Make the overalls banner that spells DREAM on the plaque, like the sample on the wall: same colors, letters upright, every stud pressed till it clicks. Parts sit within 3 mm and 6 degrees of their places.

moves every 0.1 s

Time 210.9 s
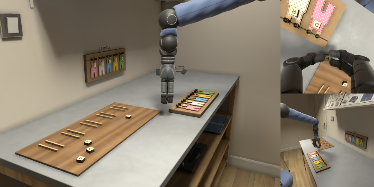C516 R530593528499600500493500400010t500483658i515513658m485517661e631468537

R550499545500515499500
R550499545501516499500
R550499544501516500500
R549498544501515500500e543498501
R546498542500513500500e537497499
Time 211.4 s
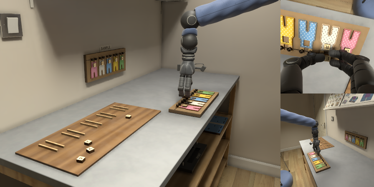C516 R557594553499600500464500407010t500483658i515513658m485517661e658467539

R539499536500510499500e528500498
R532502528501507499500e520500498
R520508517501504499500t500503499i500499500m500493496
R509508508
R504505503
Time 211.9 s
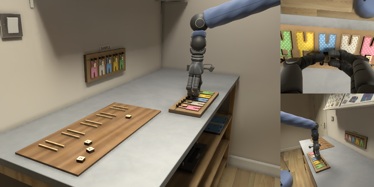C516 R572597567500600500454500411010t500482659i515512658m485517660e668468538

R502501500
hold
hold
R501500498500499500500
R501502498500497500500
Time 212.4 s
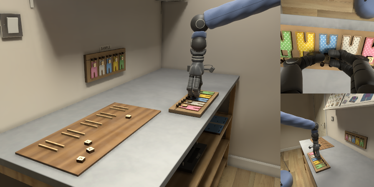C516 R572597567500600500454500411010t500482659i515512658m485517660e668468538

R501503499
R501502499
R501502499
R500501498
R500501498
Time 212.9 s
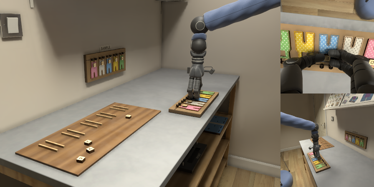C516 R572600567500600500456500410010t500482659i515512658m485517660e667469538

R500501499
R500501499
hold
hold
R501496499
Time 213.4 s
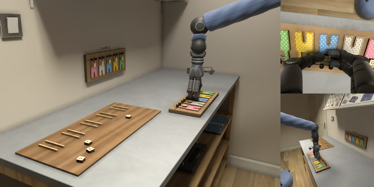C516 R572600567500600500456500410010t500482659i515512658m485517660e667469538

R501493498
R500491498
R500492499
R500494499
hold
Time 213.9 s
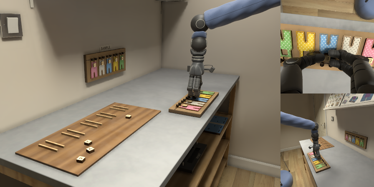C516 R572597567500600500456500410010t500482659i515512658m485517660e668468538

R500498498500499500500
hold
hold
R501500499500499500500
R501501499500498500500
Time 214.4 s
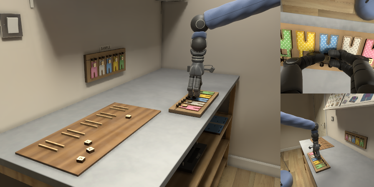C516 R572598567500600500458500409010t500482659i515512658m485517660e668468538

R500501499
R500501499
R500502499t500505498m500494498
R500502499
R500502499
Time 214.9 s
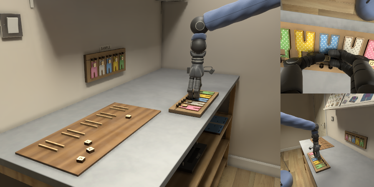C516 R572600567500600500459500409010t500482659i515512658m485517660e667469538

R500501499
hold
hold
Rt500503498m500495498
Rt500501499m500498499
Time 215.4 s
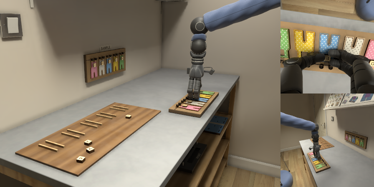C516 R572600567500600500459500409009t500483659i515512658m485517661e667469538

R501497498t500499500i500501500m500501500
R501495498t500498500i500502500m500502500
R499489498t500496500i500504500m500504500
R496483494t500495500i500507501
R486483481t500497499
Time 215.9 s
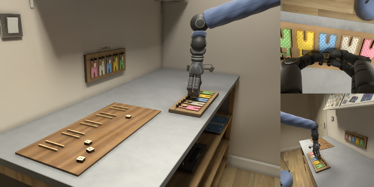C516 R571596565500600500459500409018t500478659i515517659m485521661e668468538

R475486467e481497502
R465492456500501500500i500502501e472498502
R460496451500503500500e465502502
R459498449500504500500m500500499
R459498448500503500500i500501500
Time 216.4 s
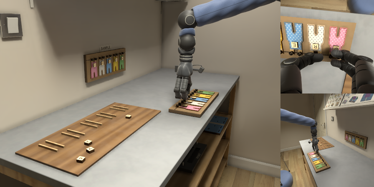C516 R551593541500600501455501411020t500477658i515520660m485521660e654468539

R459498448500503500500
R459499448499504500500e455505496
R459498448499504500500e453504495
R459498448500504500500e453505493
R460500448500504500500e453510491
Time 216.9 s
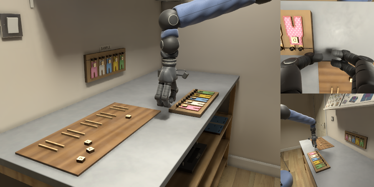C516 R529593514500600501448501414021t500477658i515520660m485521660e630471537

R458496449500504501500e453506489
R460500449500504500500e447497486
R459498449500504500500e444491483
R459497449500504500500e448499481
R460498449500504501500e450505479
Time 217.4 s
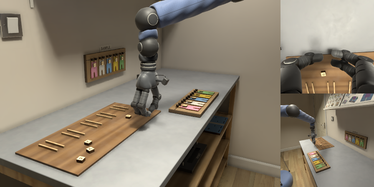C516 R506593487500600501442501419021t500477658i515520660m485521660e601469528

R460498450500504501500e452507477
R459499449500504500500e447495472
R459498448500504500500e445491468
R459498449500504501500e450499468
R459499448500504501500e455507467
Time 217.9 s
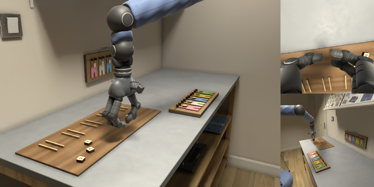C516 R483593460500600500436501423021t500477658i515520660m485521660e572468513

R460499449500504501500e457509465
R460497450500503501500e457507462
R462500452500503500500e459508460
R468504459e466510464
R476508469500501501500e477511473
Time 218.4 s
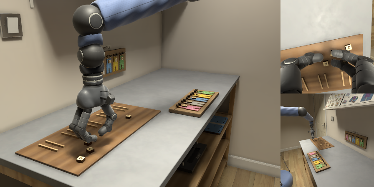C516 R464595436501600500432501427021t500477658i515520660m485521660e550471493

R487512483500501501500
R496512494
R500507499
hold
R501499498
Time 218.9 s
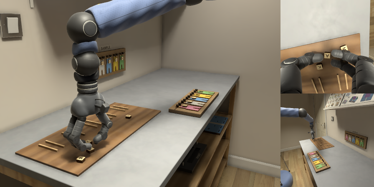C516 R461599433500600500431500427021t500477658i515520660m485521660e546475488

hold
hold
hold
R500503500
R500507499500499500500
R500508499
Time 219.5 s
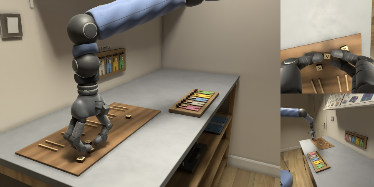C516 R461600433500600500431500427021t500477658i515520660m485521660e546476488

R500505499
R500503499
R500502499t500504500i500496500m500496500
Rt500505500i500495500
R500500499t500505500m500495500
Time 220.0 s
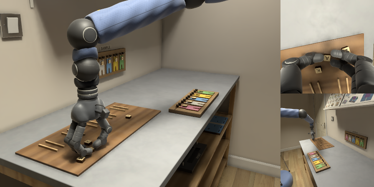C516 R461603433500600500432500427015t500481658i515518660m485518660e546478487

Rt500504500i500496500m500495500
Rt500498500i500500501m500500501
R501499499t500500499i500499500m500499500
Rt500502498i500499499m500498499
Rt500503499i500497499m500497499
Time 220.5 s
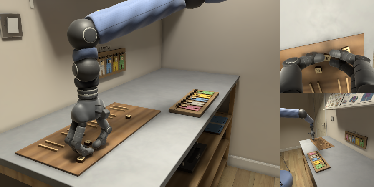C516 R461603433500600500432500427012t500481658i515515660m485517660e546478488

Rt500503499
R500495499t500504498i500498499m500496498
R500489499i500498499m500495498
R505481504t500504498
R513475513
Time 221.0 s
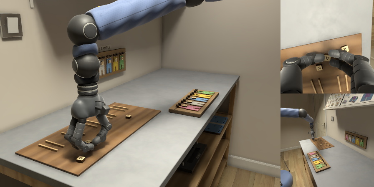C516 R462599434500600500432500427010t500482658i515512659m485517661e547476489

R524477527500499500500e522483527
R534487541500498500500t500504498e533486536
R541495550
R542498552500498499500
R541498551500497499500e544495535
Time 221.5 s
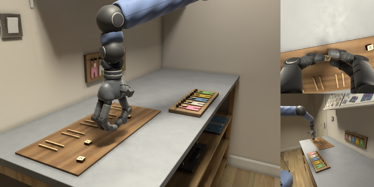C516 R480593456499600500434500425009t500482658i515511659m485517661e567469509

R541499551500497499500e546495533
R542499551500497500500e549494532
R544499552500497500500
R543499552500497499500
R542499553500497499500
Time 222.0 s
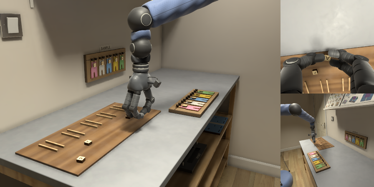C516 R502593485499600500438500421009t500482658i515511659m485517661e594466526

R541499551500497499500
R543498552500498499500
R543498551500497500500e549492516
R542498551500497500500e548491513
R542498552501497500500e548496511
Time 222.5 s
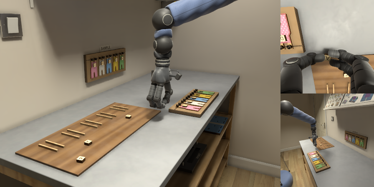C516 R525593513500600499443499418009t500482658i515511659m485517661e622463535

R542499551501497499500e545499510
R542498552501497499500e543497508
R542499551500497500500e543499506
R542497552500498500500e541499504
R542499550501498499500e535499503
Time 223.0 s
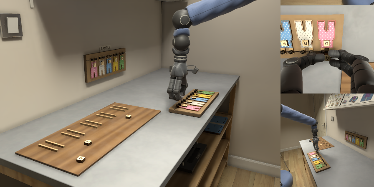C516 R548593542500600499447499415009t500482658i515511659m485517661e647461539

R542499550501497499500e532501501
R541498551501497500500e532500501
R542498552501497500500e529500500
R540498549e523501499
R536499544500498500500e517502499
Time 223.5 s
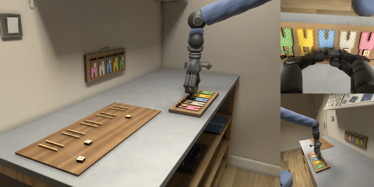C516 R571594570500600500452500412009t500482658i515511659m485517661e664461538

R530502537e511504500
R521506525e503505501
R512509513
R505508504
hold
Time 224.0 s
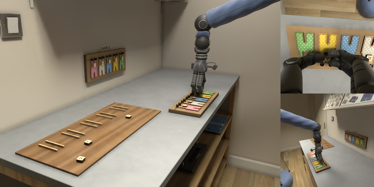C516 R581598583500600499453499412009t500482658i515511659m485517661e668462538

Ri500499500m500494497
hold
R500498499
R500499499501497502500
R500501500502493506500
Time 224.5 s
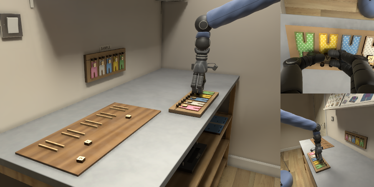C516 R580598583499600500455500411009t500482658i515510658m485517661e669462538

R501501500502492507500
R500501500
R499502499501498502500
R499502499
R500502498
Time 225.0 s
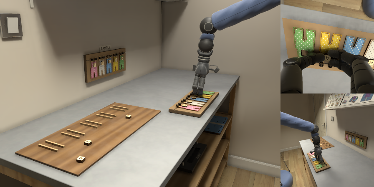C516 R580600583493600502462499408009t500482658i515510658m485517661e674463537

R500501498
R501501499
R501499499
hold
hold
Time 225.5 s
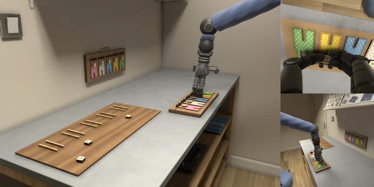C516 R580601583492600502462499408009t500482658i515510658m485517661e674464537

Rt500503499m500495498
Rt500501500m500498499
R500497499t500499500i500501500m500501500
R500495498t500498500i500502500m500502500
R499489497t500496500i500504500m500504500
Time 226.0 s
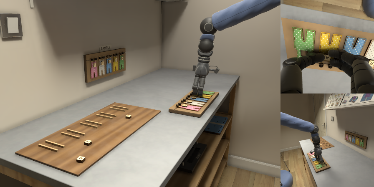C516 R580600583492600502462499408011t500481659i515512658m485518661e674463537

R497482494t500496500i500508501
R487481482500499500500
R476484467500497500500i500506501e488494502
R467490455500494499500m500500499e478495503
R462495449499491499500e472498504
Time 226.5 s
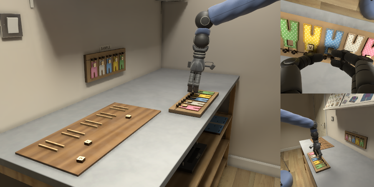C516 R568593568492600502468499405020t500478658i515520660m485521660e671460538

R460499447499488499500e468502504
R460499446500486499500e464499503
R461499446500484499500e461498502
R461497447499483499500e460500501
R461498447499482499500e458500500
